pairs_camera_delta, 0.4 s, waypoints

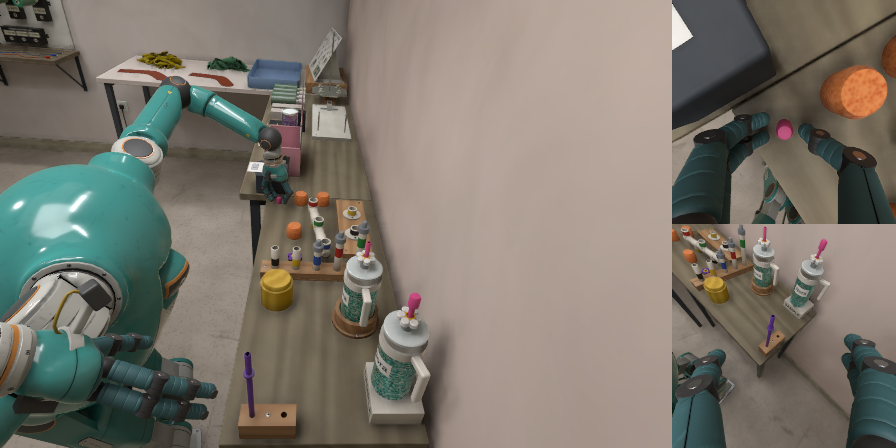R -200 172 446, 55 34 76, 74 23 -63, 126, tips 0 -75 146, 12 74 147, -12 74 147. L -200 -91 1316, 1 72 69, 87 34 -36, 31, tips 0 25 146, 12 -23 147, -12 -24 147. Base. Camera 718, 9 -81 -57

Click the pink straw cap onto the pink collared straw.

R: position x=+0 y=+0 z=+0 | L: position x=+1 y=+1 z=-1 rotation rx=+0.0 ry=+0.1 rz=-0.1 grip=-12 thumb thumb_x=+0 thumb_y=-6 thumb_z=+0 index index_x=+0 index_y=+6 index_z=+0 middle middle_x=+0 middle_y=+5 middle_z=+0 | base forward=+0 left=+0 turn_left=+0.0
